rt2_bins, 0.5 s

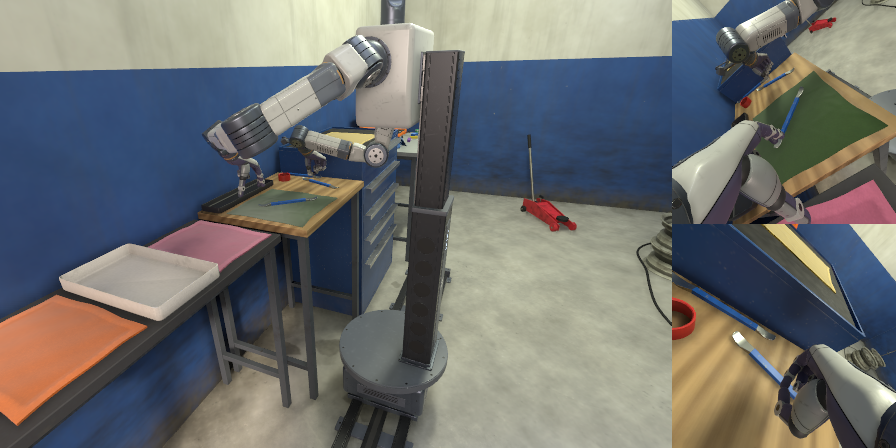R 455 -218 890, 0 0 -100, -14 -99 0, 0, tips 17 40 106, 19 52 108, 6 43 73, -10 40 66, -21 39 59. L 467 217 967, 0 0 -100, -2 100 0, 96, tips 15 12 123, 23 -106 124, 6 -106 125, -10 -40 66, -21 -39 60. Base. Camera -284 1140 1343, 39 -83 -41, -91 -41 -3

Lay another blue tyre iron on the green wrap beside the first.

0 128 109 120 128 128 102 241 127 118 129 126 140 129 128 128 129 128 128 128 128 128 128 128 128 128 128 128 128 0 128 128 128 128 128 128 128 128 128 128 128 128 128 128 128 128 128 128
